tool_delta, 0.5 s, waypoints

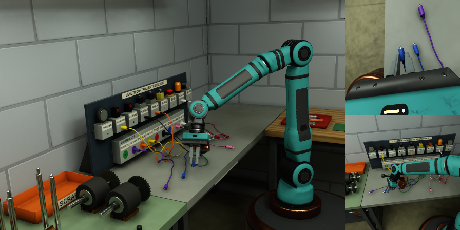R 63 601 1540, -13 86 -49, -96 1 28, 13. Camera 668, -1 25 97, 100 5 0

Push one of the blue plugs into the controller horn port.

R628511327483504549487
